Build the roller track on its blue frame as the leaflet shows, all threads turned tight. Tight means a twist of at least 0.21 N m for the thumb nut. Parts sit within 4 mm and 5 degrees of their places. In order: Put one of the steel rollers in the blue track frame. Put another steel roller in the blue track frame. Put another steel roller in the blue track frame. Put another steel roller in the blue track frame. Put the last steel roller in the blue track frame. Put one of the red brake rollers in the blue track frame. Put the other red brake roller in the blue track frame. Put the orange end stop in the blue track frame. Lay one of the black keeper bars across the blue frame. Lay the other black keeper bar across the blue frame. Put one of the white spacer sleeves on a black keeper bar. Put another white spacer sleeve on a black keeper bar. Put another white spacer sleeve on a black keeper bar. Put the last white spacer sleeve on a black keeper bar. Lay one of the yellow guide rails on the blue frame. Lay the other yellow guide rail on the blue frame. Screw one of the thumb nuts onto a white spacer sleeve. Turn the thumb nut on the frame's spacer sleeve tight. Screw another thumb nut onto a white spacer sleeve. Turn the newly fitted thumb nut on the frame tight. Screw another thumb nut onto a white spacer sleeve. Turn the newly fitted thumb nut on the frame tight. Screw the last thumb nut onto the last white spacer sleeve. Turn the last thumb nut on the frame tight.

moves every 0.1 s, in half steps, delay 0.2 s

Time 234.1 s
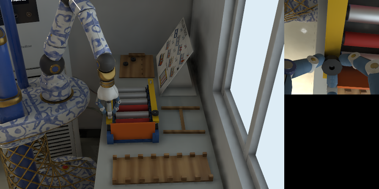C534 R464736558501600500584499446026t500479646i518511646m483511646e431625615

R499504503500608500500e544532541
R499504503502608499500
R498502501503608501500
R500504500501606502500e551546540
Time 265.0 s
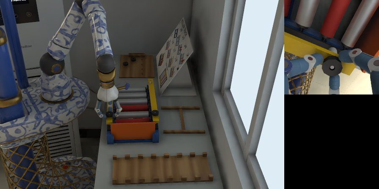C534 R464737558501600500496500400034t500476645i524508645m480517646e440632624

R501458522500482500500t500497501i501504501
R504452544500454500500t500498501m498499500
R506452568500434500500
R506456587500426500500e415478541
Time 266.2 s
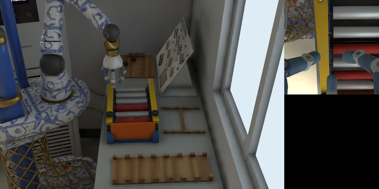C534 R468723604501600500594499466041t500471646i525514646m475515646e404625640

R508516590502420499500
R509518592503420501500
R509520596503420501500
R509520601502420499500
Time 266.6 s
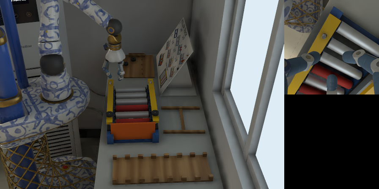C534 R469726623500600501598499522041t500471646i525514646m475515646e400623637

R507522602502420499500
R509522601502420499500e523508519
R510522602503420498500e523514535
R508522603502420499500e521520541
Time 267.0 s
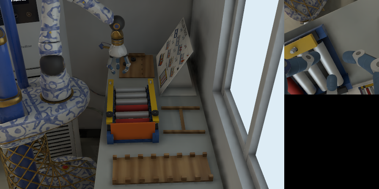C534 R471731647500600500564500577041t500471646i525514646m475515646e403623637

R508522603503420501500e522524543
R510524602503420501500e523526544
R510524602503420501500e526528545
R508524603502420499500e525530543
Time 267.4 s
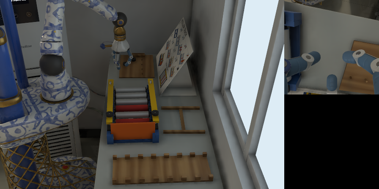C534 R473735666500600500518500598041t500471646i525514646m475515646e408628646

R507524602502422499500e525532543
R509524601502420499500e528534544
R511524600503420501500e529538543
R510524598503420501500
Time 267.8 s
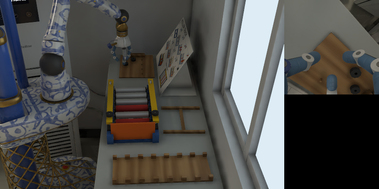C534 R475740687500600499461500592041t500471646i525514646m475515646e413635656

R508524587503428501500
R509524573502440499500
R507526549503460498500
R504528528
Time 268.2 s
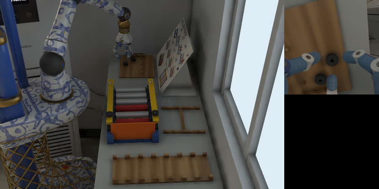C534 R476745705499600499420500560041t500471646i525514646m475515646e418644664

R503520510
R501510502
hold
R500500500500500500500
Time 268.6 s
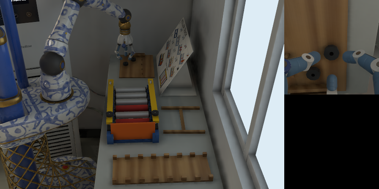C534 R477749709500600500416500554041t500471646i525514646m475515646e420646666

hold
hold
R501508497
R501520497
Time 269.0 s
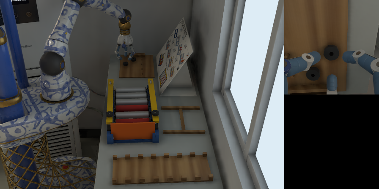C534 R477749709500600500416500554041t500471646i525514646m475515646e420647666

R501532497
R502540499
R502538499e506520515
R500530500e502516512
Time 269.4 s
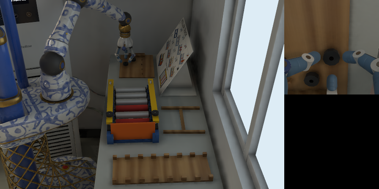C534 R477755709500600500416500554041t500471646i525514646m475515646e422649668

R498518501e501510506
Re501504502
hold
hold
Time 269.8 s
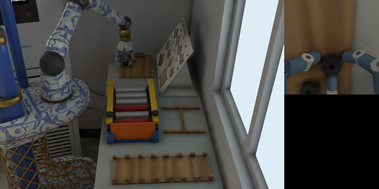C534 R477760709500600500416500554041t500471646i525514646m475515646e422651669

Ri500501500
Rt500505500i495498500m504497500
Ri492496500m508495500
Rt500505500i495497500m503497500
Rt500505500i496498500m504497500
Rt500505500i497498500m503498500
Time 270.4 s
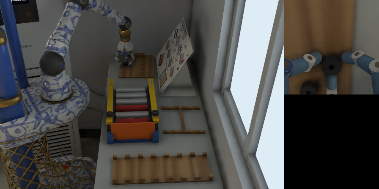C534 R477760709500600500416500554030t500476646i519511646m480511646e422651669

Rt500502499i496498499m504498499
Rt500504498i493496497m507496497
hold
R501490497t500506498i492495497m508495497
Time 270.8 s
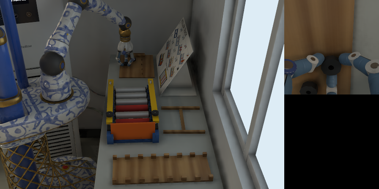C534 R477760709500600500416500554027t500478647i518511647m481511647e422651669

R501472497i493496497
R509456476500510500500
R524448445500528500500i493496497
R536448417500542500500e498460464
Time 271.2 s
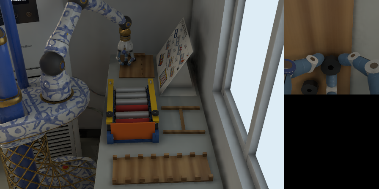C534 R477755707500600500417500556026t500478647i518510646m482510647e421648667

R539450406498548501500e498462464
R538452405498548501500e501466462
R539454404498548501500e503470461
R541456403498548501500e505476465
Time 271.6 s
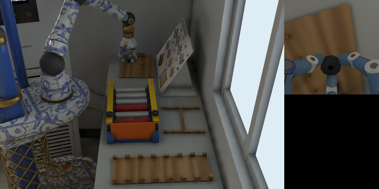C534 R484746691500600500436500577026t500478647i518510646m482510647e421640659

R541458403498550501500e507480468
R542460400498550501500e510482469
R541464398497548499500e514486471
R542468400497546499500e518490476
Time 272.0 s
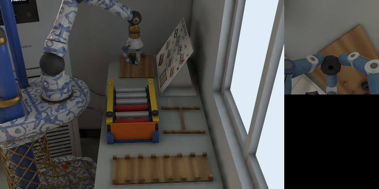C534 R493735668500600501471499596026t500478647i518510646m482510647e423635651

R544472399500546500500e522496478
R544474396500548500500
R544476396498548501500
R541480403497548499500
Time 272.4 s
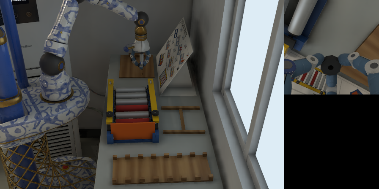C534 R502729647500600501505499600026t500478647i518510646m482510647e428634646

R538484409497548499500
R528490429500536500500
R518498455500518500500e521510497
R509504479
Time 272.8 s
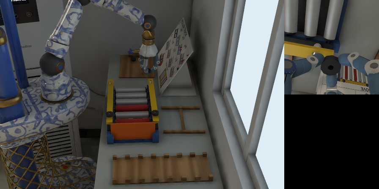C534 R509726630500600500534500594026t500478647i518510646m482510647e435635642

R503502494
hold
hold
R500502500
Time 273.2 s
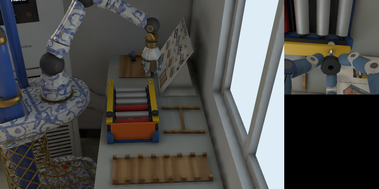C534 R511726625500600500538500592026t500478647i518510646m482510647e436636642

R501512502
R501522502i494495497m507495497
R501526502
R500522500
